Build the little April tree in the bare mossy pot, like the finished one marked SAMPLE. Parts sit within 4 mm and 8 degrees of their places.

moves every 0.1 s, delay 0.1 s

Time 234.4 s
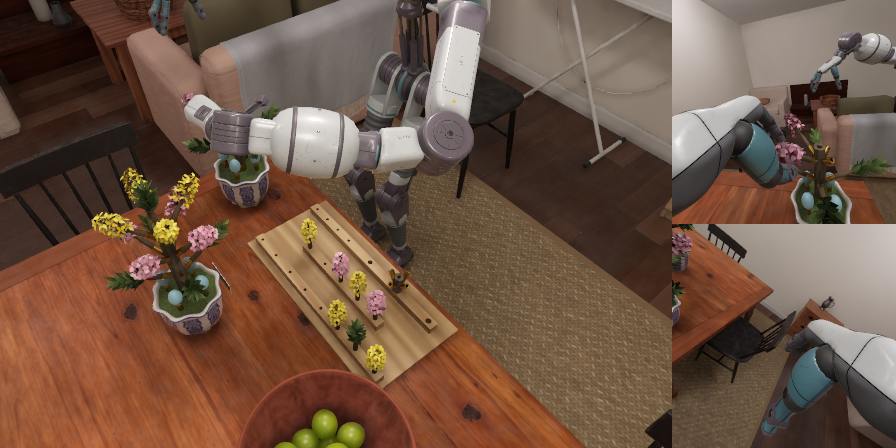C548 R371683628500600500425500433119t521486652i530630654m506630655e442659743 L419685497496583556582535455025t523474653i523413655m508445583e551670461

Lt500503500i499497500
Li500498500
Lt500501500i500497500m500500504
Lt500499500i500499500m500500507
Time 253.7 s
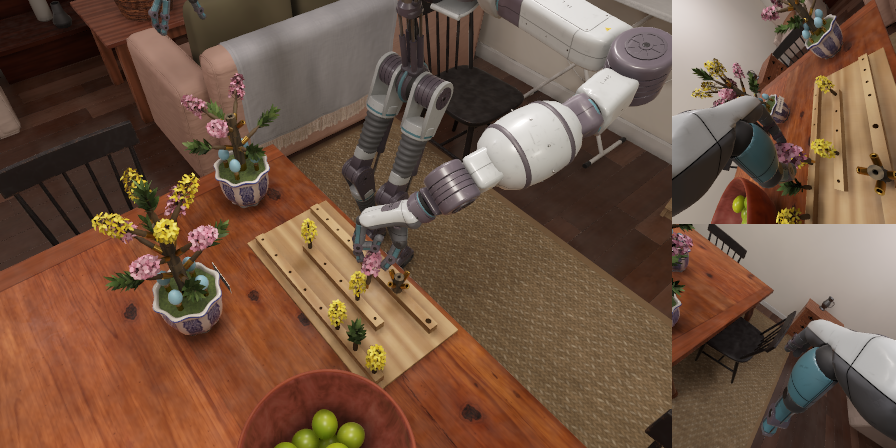C548 R371683628500600500425500433119t521486652i530630654m506630655e442659743 L512707417479592467593508464020t522472653i523416655m509446584e643628470

L483465536496516507500
L481469539495517508500
L480473541495517508500
L479477542495517508500
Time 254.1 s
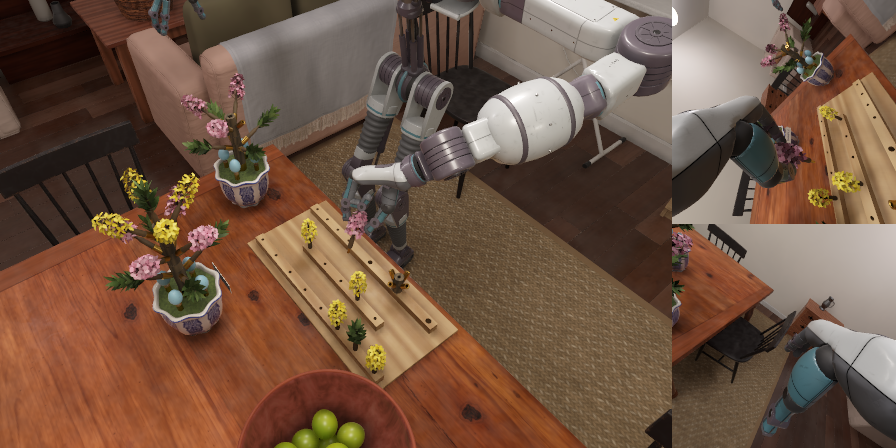C548 R371683628500600500425500433119t521486652i530630654m506630655e442659743 L504693434462586467580513442020t522472653i523416655m509446584e646625472

L479479541495517508500
L479482541495517508500
L479484542496517509500
L478486542496517509500
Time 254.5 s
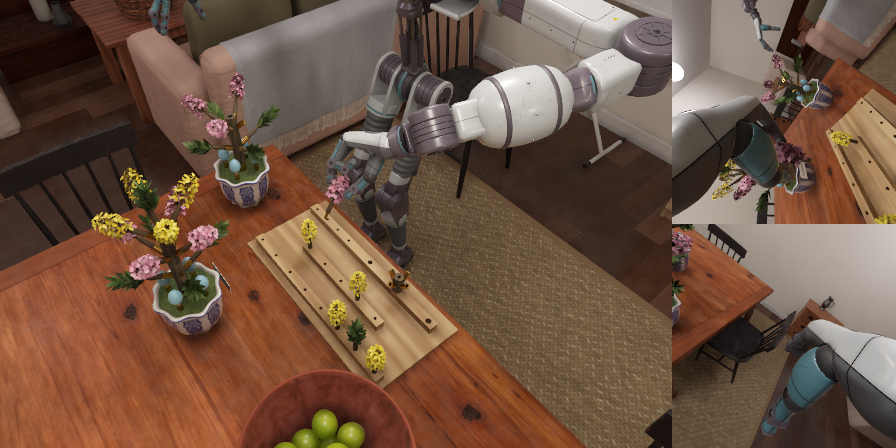C548 R371683628500600500425500433119t521486652i530630654m506630655e442659743 L494685451445579472562516423020t522472653i523416655m509446584e644626471

L478488542495517508500
L477489543495517508500e486510491
L476490544495517508500
L475491544495516508500
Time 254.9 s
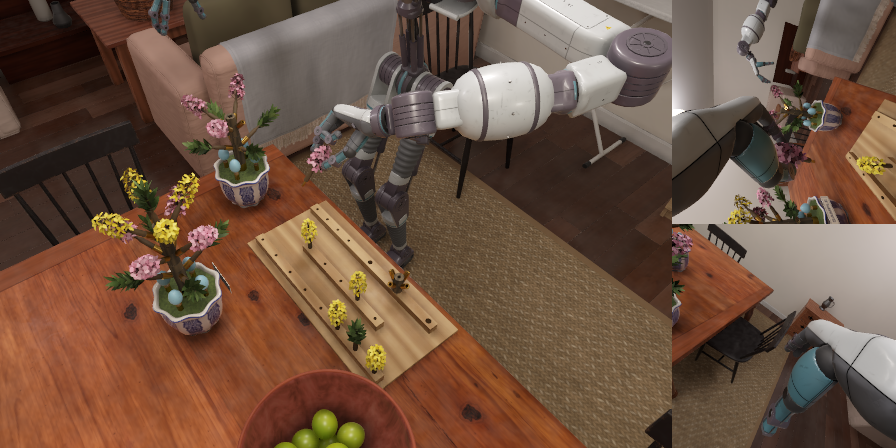C548 R371683628500600500425500433119t521486652i530630654m506630655e442659743 L483679470430569481539514409020t522472653i523416655m509446584e638630467

L475493545495516508500
L475494545495516508500
L474496546495516508500
L473497545495516507500e464520486
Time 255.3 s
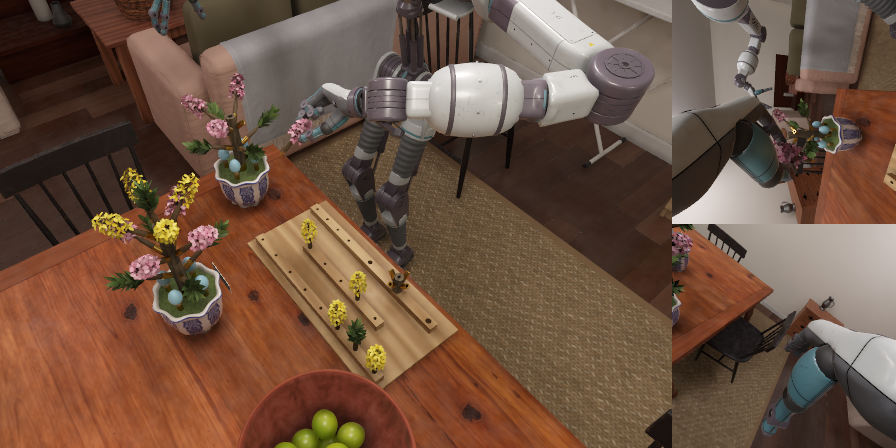C548 R372683628500600500425500433119t521486652i530630654m506630655e442659743 L471676490420560493515510402020t522472653i523416655m509446584e627639462

L472498545495515507500
L472500545496514506500
L473503543497512506500
L476504534497509505500
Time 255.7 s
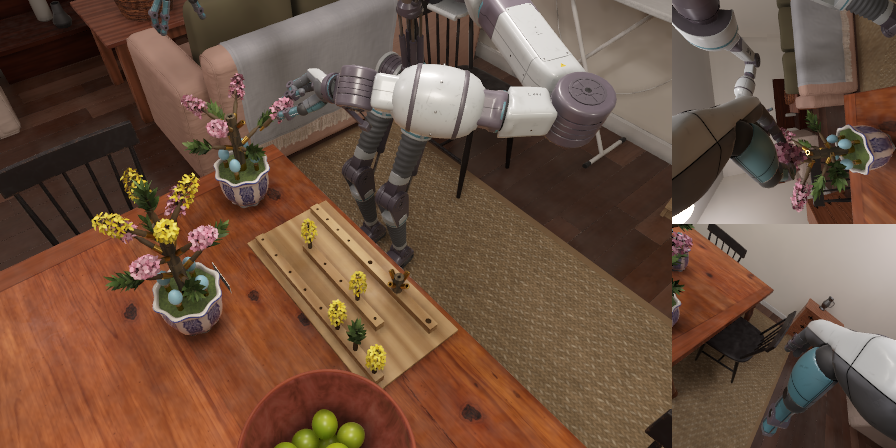C548 R371683628500600500425500433119t521486652i530630654m506630655e442659743 L459676509415552507494503400020t522471653i523416655m509446584e610649457

L481506525498507503500e472513495
L487505515499504502500
L492504507500502501500
L497503503
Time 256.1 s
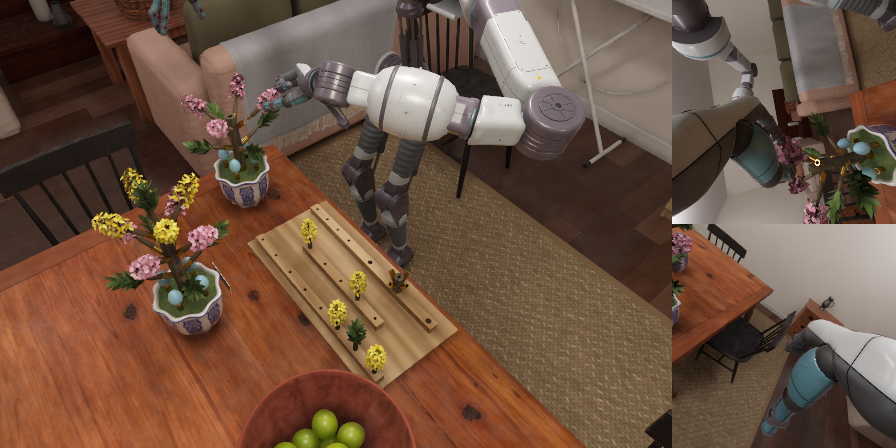C548 R371683628500600500425500433119t521486652i530630654m506630655e442659743 L452678517414549511488501401020t522471653i523416655m509446584e601653456

L499501501500501500500
L500500500
hold
L500501499
L498503499500500501500
